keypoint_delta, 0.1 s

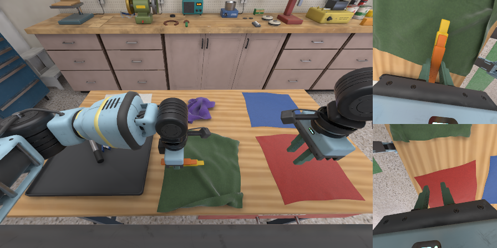R 307 359 201, 1 100 0, 1 0 100, 29. L -32 440 220, -1 100 0, 0 0 -100, 21. Base. Head 0 49. Camera 1362, 0 75 66, 100 0 0

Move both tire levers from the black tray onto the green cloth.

R500500500 L518509499499500521501500479 B500500500
